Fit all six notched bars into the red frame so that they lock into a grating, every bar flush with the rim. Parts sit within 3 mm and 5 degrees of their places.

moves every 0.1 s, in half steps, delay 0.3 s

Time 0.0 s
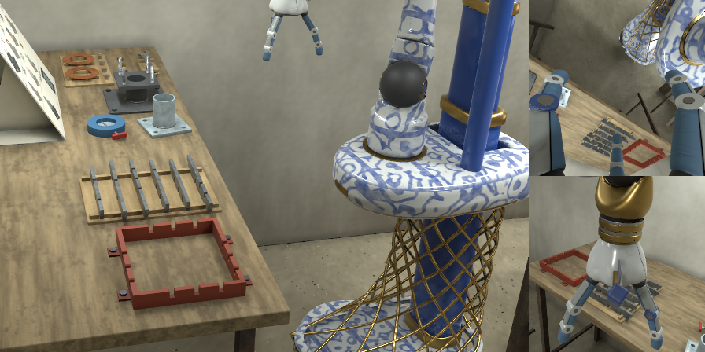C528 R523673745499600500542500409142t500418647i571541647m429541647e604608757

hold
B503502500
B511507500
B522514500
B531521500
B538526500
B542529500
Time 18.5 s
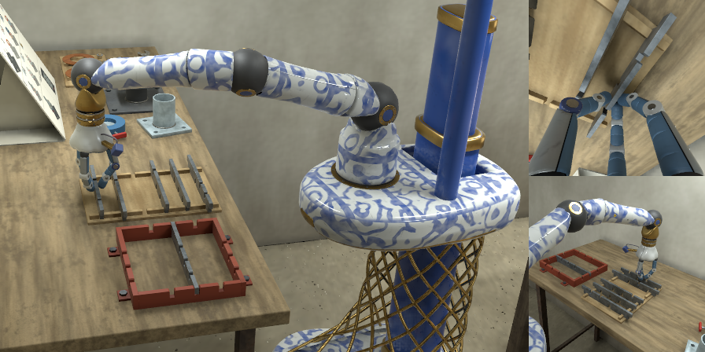C528 R418727659499600500404499471008t500482647i508505647m493504647e499656653

Rt500528481i468481468m532481467
R500496500t500527483m532482469
R500488500t500527483i469482470
R500478500
R500462502
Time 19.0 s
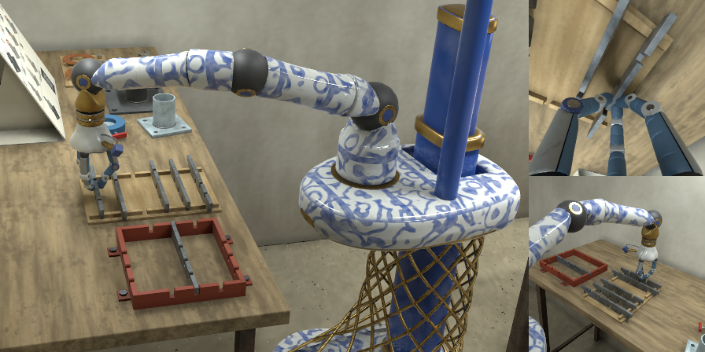C528 R418727659499600500404499471002t500485646i505503645m495503645e499656653

R502446500
R509440491500492500500
R518444477500484500500
R532456459500472498500
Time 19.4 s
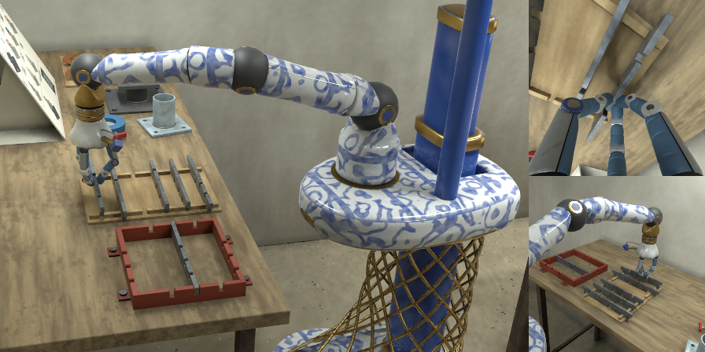C528 R418723659499600500404499471001t500485645i505503645m496503645e500655654

R543470444500460498500e540466457
R554484430500448498500
R559492423500444500500
R563498423500442498500
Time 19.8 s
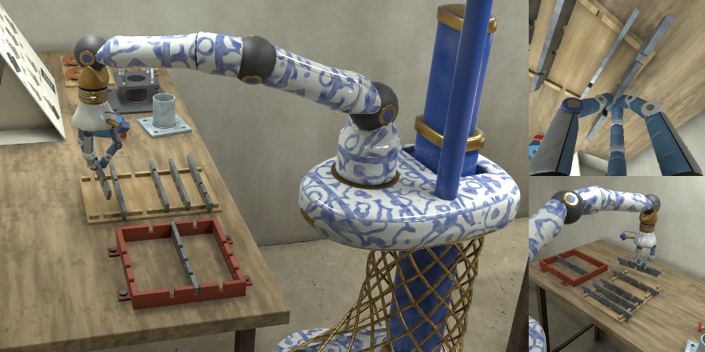C528 R422712655499600500408499460001t500485645i505503645m496503645e504648652

R563498421500440498500
R561498421500442498500
R561498421498442498500e549476472
R563500421498442498500e548480474
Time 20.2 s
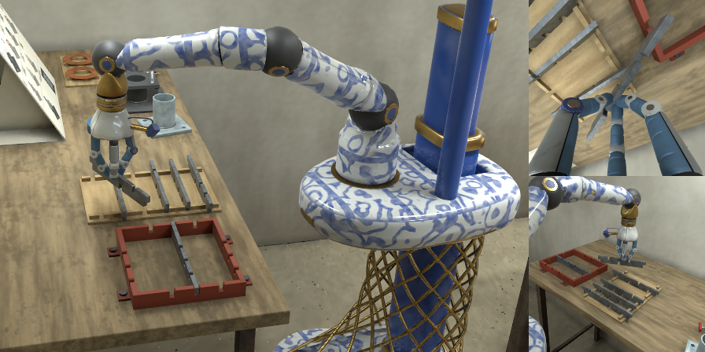C528 R434710639499600500431499427001t500485645i505503645m496503645e516639642

R563504421500442498500
R561510419500442498500
R559514421500442498500
R554514428500446498500
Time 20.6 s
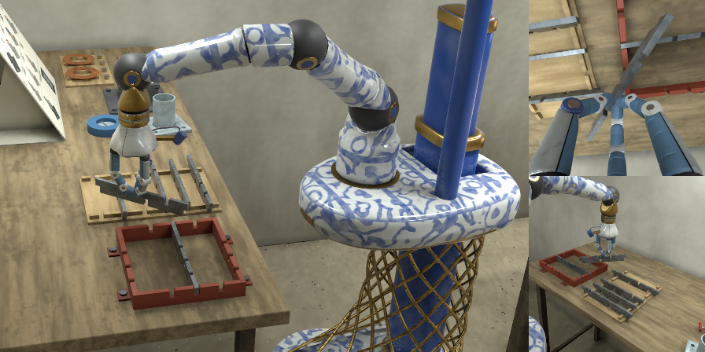C528 R448711622500600499469499405001t500485645i505503645m496503645e527634636

R550512438500454498500
R538508455500466500500
R525504470498478500500e515500489
R511500487
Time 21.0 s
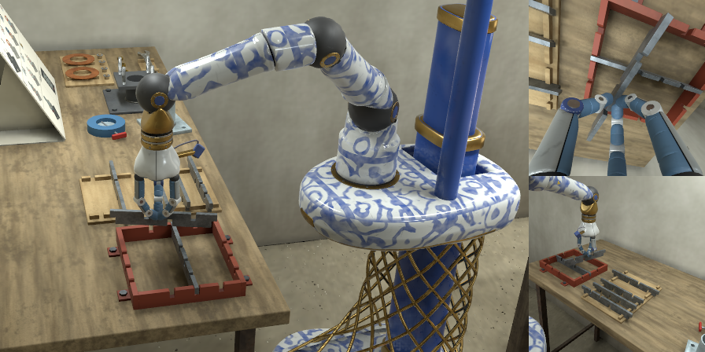C528 R461714606500600500511500401001t500485645i505503645m496503645e534631633

R502498496500498498500
hold
R500498502500500500500
hold
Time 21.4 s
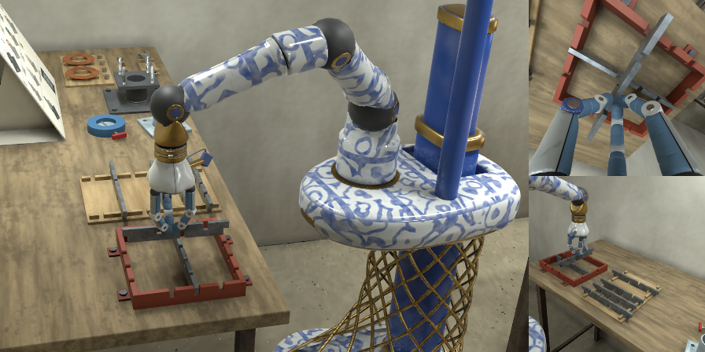C528 R467716599501600499529499404001t500486645i505503645m496503645e538631631

hold
R498510500502502500500
R496522502
R498528502
